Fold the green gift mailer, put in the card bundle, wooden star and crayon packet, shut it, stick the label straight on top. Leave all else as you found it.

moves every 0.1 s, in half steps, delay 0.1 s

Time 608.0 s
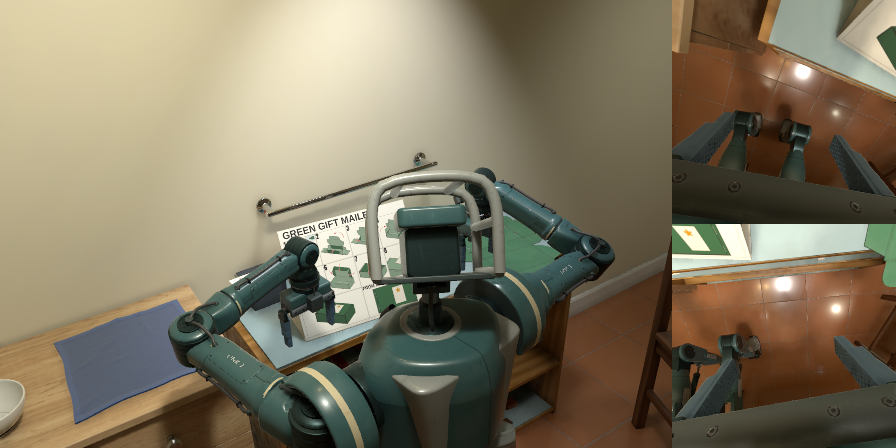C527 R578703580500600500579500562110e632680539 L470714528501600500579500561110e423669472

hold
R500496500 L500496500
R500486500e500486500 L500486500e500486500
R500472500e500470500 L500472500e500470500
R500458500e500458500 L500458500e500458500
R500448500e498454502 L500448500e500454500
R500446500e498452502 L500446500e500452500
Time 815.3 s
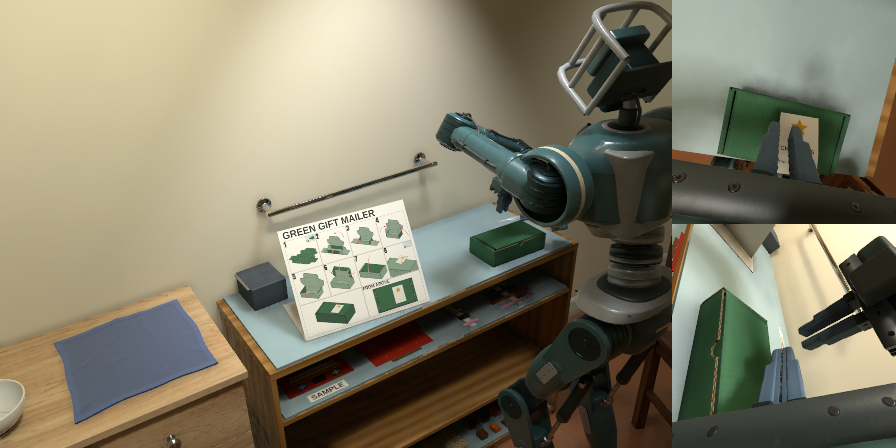C527 R630719662404522519485406531000e738663675 L621716673489597521589500546012e574630620

L516508515
R500500500
hold
hold
hold
L497498501
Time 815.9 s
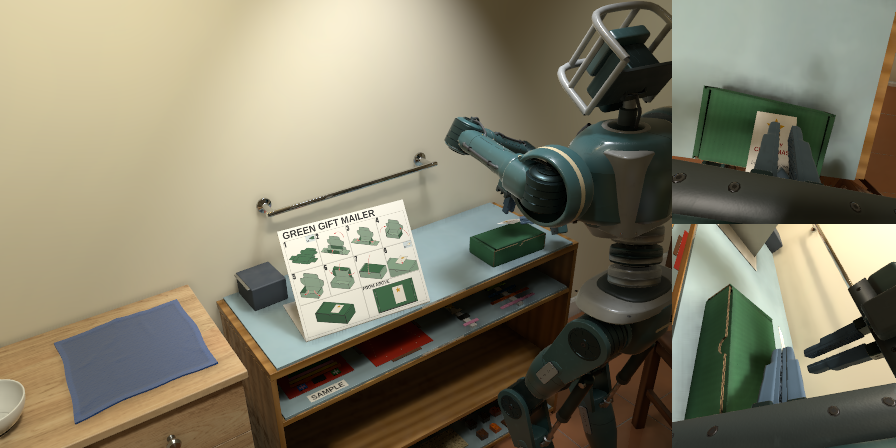C527 R630720662404522519484406531000e738663675 L623717675489597522589500546012e576632621

hold
L497498501
hold
hold
hold
R506514500501506498500e493504501 L498516504
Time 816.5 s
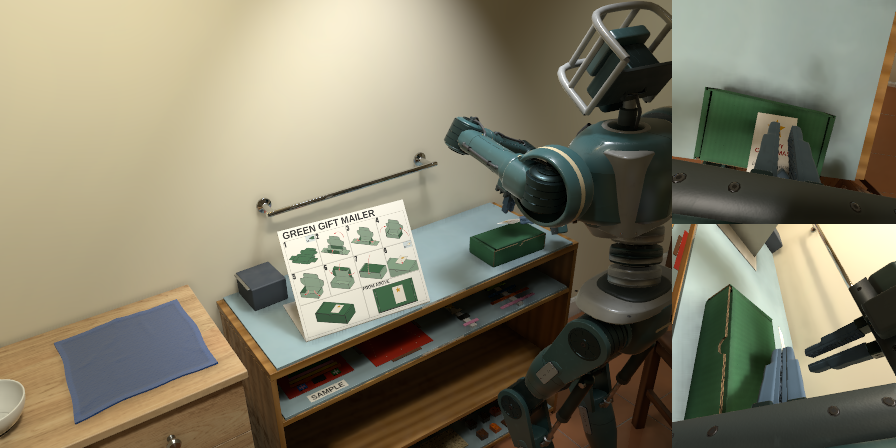C527 R630720662404522519484406531000e738663675 L623716675489597522589500546012e575632621

R511528500502510496500 L498532506
R509532499 L497542507
R503528499 L497538507
R501524498 L498534504
R501520498 L499528502
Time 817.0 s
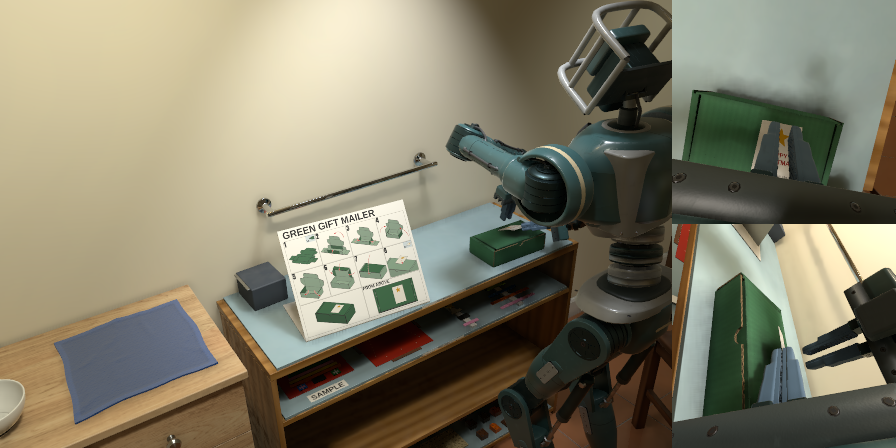C527 R632727662406523523484406531000e736667675 L622725676489597522589500546012e577638622

R502516501500502500500 L500526500
R500512500 L500522500e506508502
R500506500 L500514500
hold
R500502500
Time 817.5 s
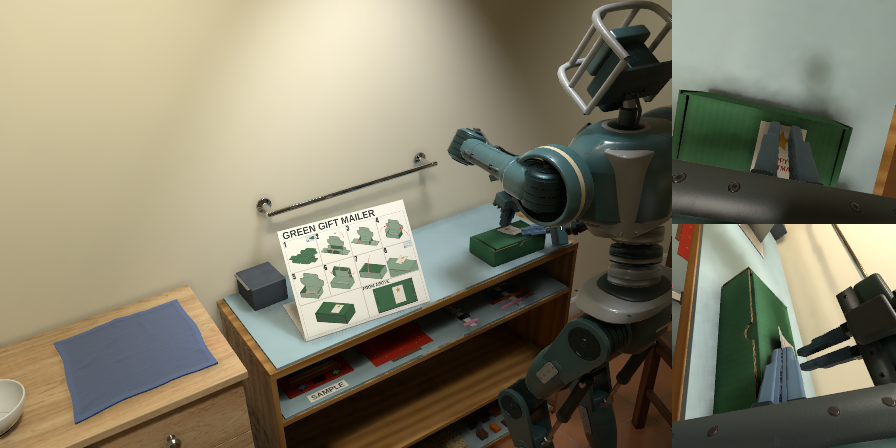C527 R632729662406523524485406531000e735668674 L622730676489597522589500546012e578640622

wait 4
R498500499
hold
hold
L498510499
L498518499
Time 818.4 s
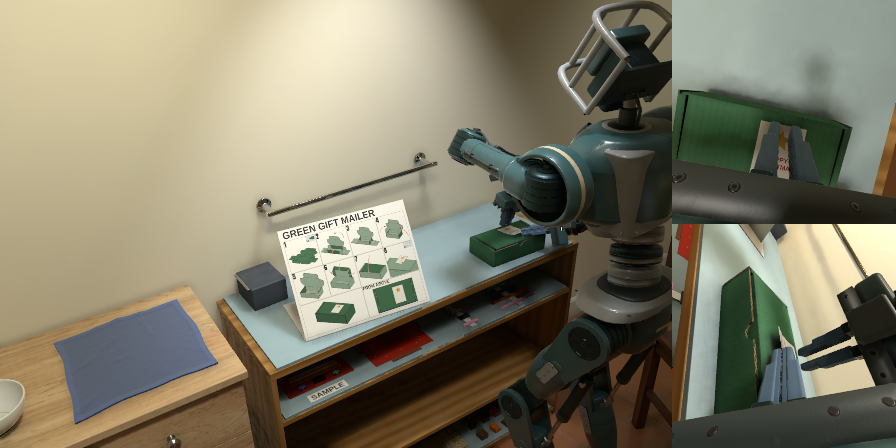C527 R632730662406523524484406531000e735669674 L622730676489597522589500546012e578640622

L500520500498502499500
L500516500
L500514500500500500500
hold
hold
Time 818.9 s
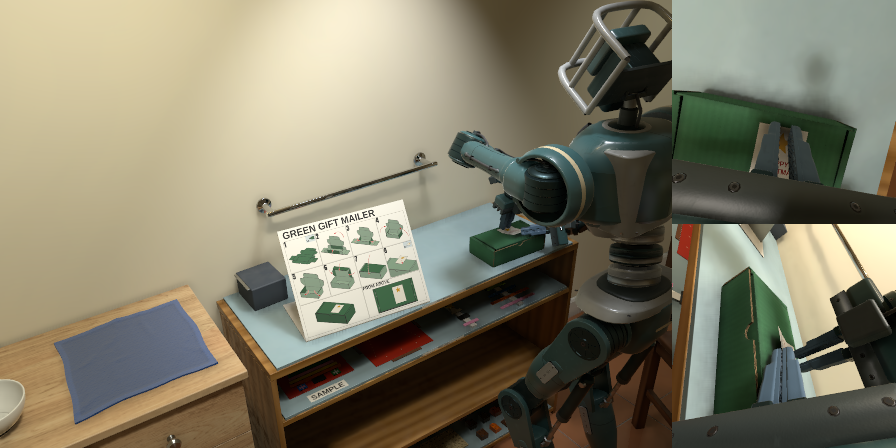C527 R632730662406523524484406531000e735669674 L622732676489597522589500545011e578642622

R500500500498500499512
hold
hold
R502506496
hold
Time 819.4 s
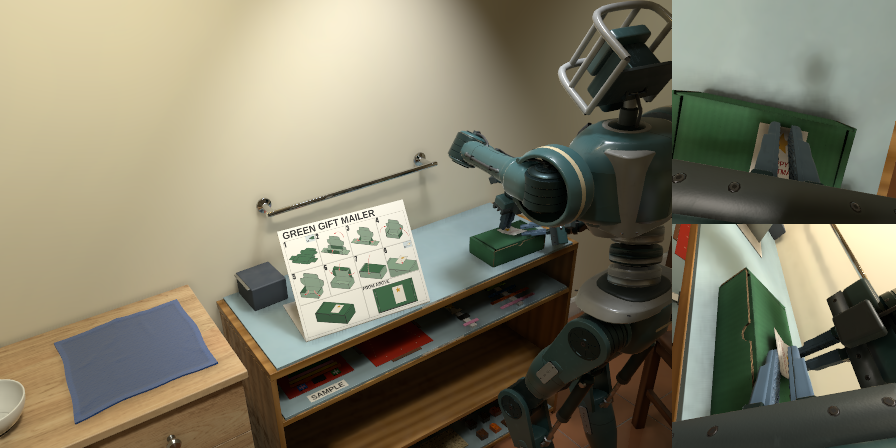C527 R631729662406523524485406531011e735668675 L622732676489597522589500545011e578642622

R506502496
R510498491
R516496487
R518494482
R521490480e529500486
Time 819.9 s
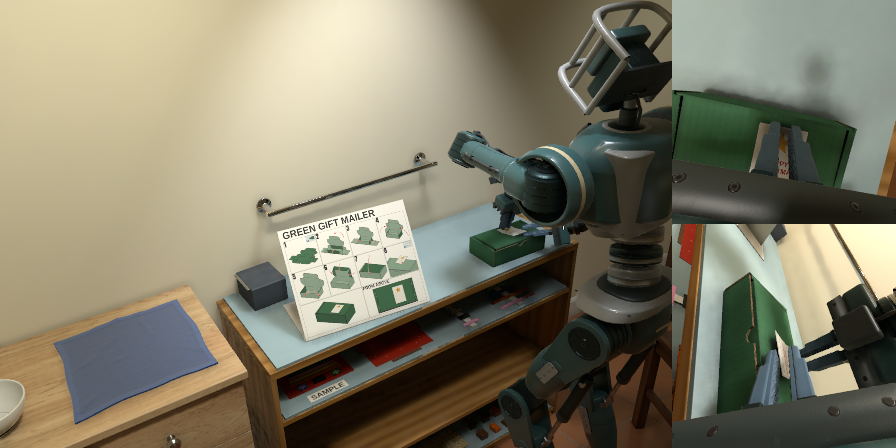C527 R634728659406524524484406531012e738668674 L622732676489597522589500545011e578642622

R526488483500500500528
R549484501
R572478519
R586474528e588442458
R587474531500498500500e586440448
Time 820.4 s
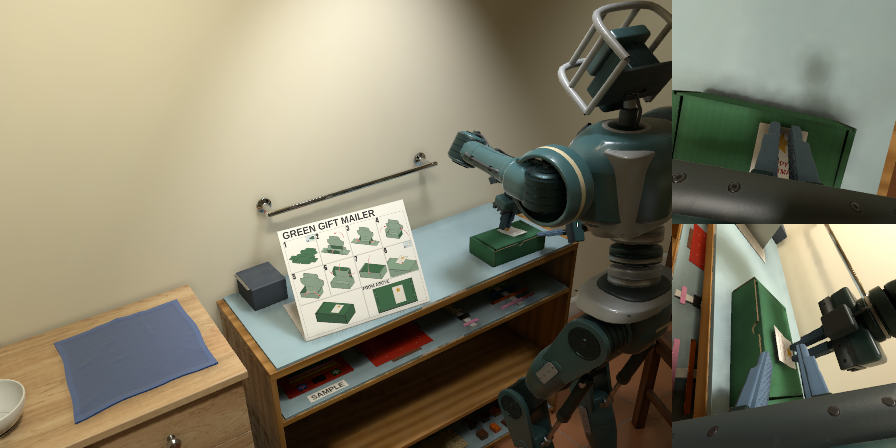C527 R646723658406524524484406531038e753660666 L622732676489597522589500545011e578642622

R585476530
R579478530
R551486518
hold
hold
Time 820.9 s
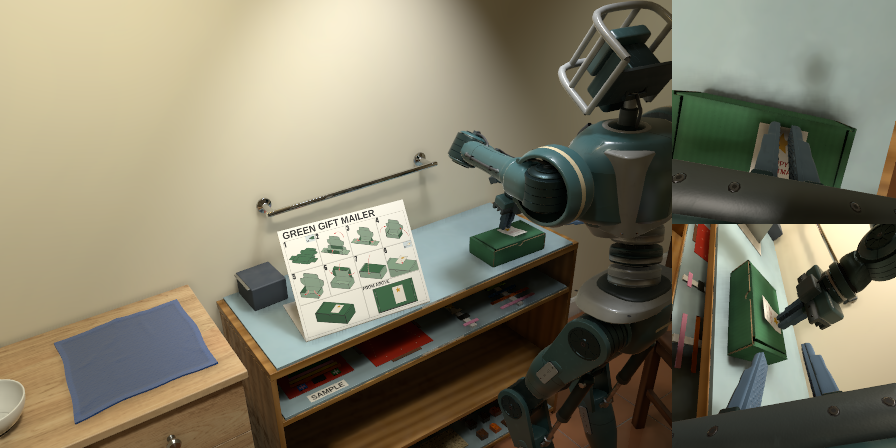C527 R664718664406524524484406531040e766649656 L622732676489597522589500545011e578642622

hold
hold
R499502502
R498502504
hold
hold
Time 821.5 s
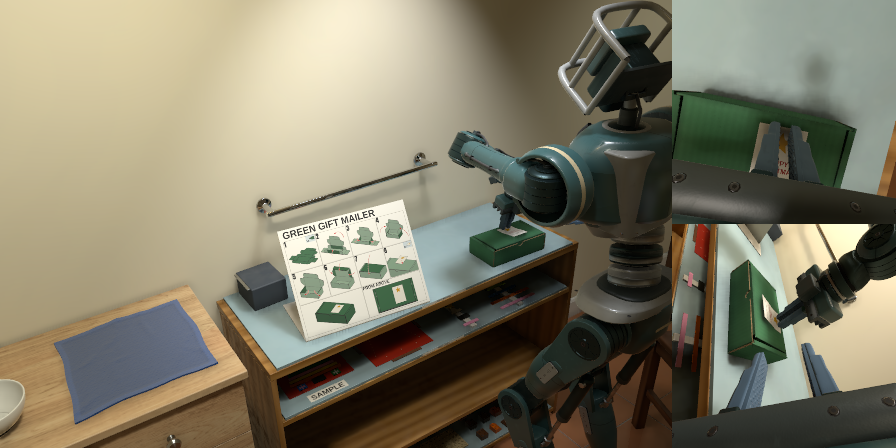C527 R664718664406524523484406531040e766649656 L622732676489597522589500545011e578642622

hold
L500498500
L502486496
L510484480
L519496463e500486500
L516514470e504496502
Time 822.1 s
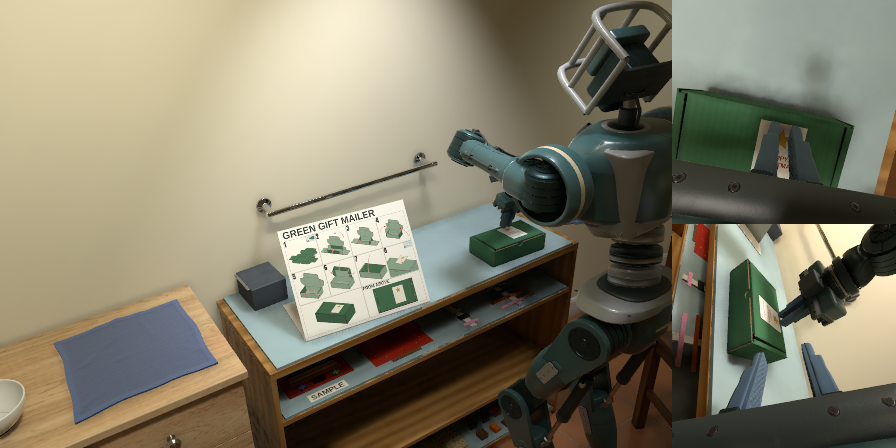C527 R664718664406524523484406531040e766649656 L623730674489597522589500545012e577640622

L507524488
L501520498
L500516500
hold
L500514500
L500502500
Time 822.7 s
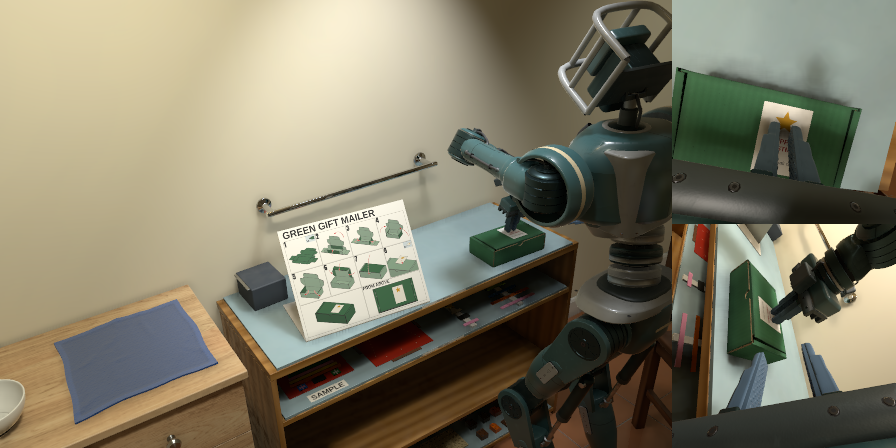C527 R664718664406524523484406531040e766649656 L625732671489597522589500546011e578640622

L502488494
L512488477
L521496459
L518514466
L507524488e507508503
